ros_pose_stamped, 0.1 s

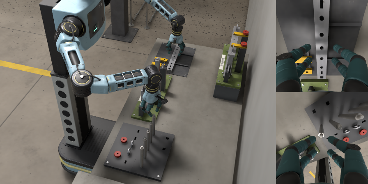R 498 -282 171, 0 0 -100, -45 -89 0, 26, tips 19 -21 131, 19 21 131, -19 21 131, -19 -21 131. L 467 385 51, 0 0 -100, 100 -1 0, 50, tips 18 33 131, 19 -33 131, -19 -33 131, -19 33 131. Base. Camera 779 -1359 1319, -23 70 -68, 95 31 0
right_pose: {position: {x: 0.4977, y: -0.2818, z: 0.1706}, orientation: {x: 0.973, y: -0.231, z: 0.000, w: 0.001}}
right_gripper: {position: 0.0257}
right_thumb: {thumb_x: 0.0188, thumb_y: -0.0210, thumb_z: 0.1313}
right_index: {index_x: 0.0186, index_y: 0.0210, index_z: 0.1312}
right_middle: {middle_x: -0.0186, middle_y: 0.0210, middle_z: 0.1312}
right_ring: {ring_x: -0.0186, ring_y: -0.0211, ring_z: 0.1310}
left_pose: {position: {x: 0.4668, y: 0.3855, z: 0.0505}, orientation: {x: 0.710, y: 0.704, z: -0.001, w: 0.001}}
left_gripper: {position: 0.0496}
left_thumb: {thumb_x: 0.0181, thumb_y: 0.0331, thumb_z: 0.1309}
left_index: {index_x: 0.0186, index_y: -0.0327, index_z: 0.1307}
left_middle: {middle_x: -0.0186, middle_y: -0.0326, middle_z: 0.1312}
left_ring: {ring_x: -0.0186, ring_y: 0.0327, ring_z: 0.1311}
base: {forward: 0.0000, left: 0.0000, turn_left: 0.000}

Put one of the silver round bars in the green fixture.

right_pose: {position: {x: 0.4983, y: -0.2796, z: 0.1501}, orientation: {x: 0.973, y: -0.230, z: 0.001, w: 0.003}}
right_gripper: {position: 0.0259}
right_thumb: {thumb_x: 0.0188, thumb_y: -0.0206, thumb_z: 0.1312}
right_index: {index_x: 0.0186, index_y: 0.0211, index_z: 0.1311}
right_middle: {middle_x: -0.0186, middle_y: 0.0214, middle_z: 0.1311}
right_ring: {ring_x: -0.0186, ring_y: -0.0215, ring_z: 0.1309}
left_pose: {position: {x: 0.4669, y: 0.3855, z: 0.0505}, orientation: {x: 0.710, y: 0.704, z: -0.001, w: 0.001}}
left_gripper: {position: 0.0500}
left_thumb: {thumb_x: 0.0181, thumb_y: 0.0333, thumb_z: 0.1309}
left_index: {index_x: 0.0186, index_y: -0.0331, index_z: 0.1308}
left_middle: {middle_x: -0.0186, middle_y: -0.0334, middle_z: 0.1312}
left_ring: {ring_x: -0.0186, ring_y: 0.0335, ring_z: 0.1310}
base: {forward: -0.0001, left: 0.0002, turn_left: 0.000}
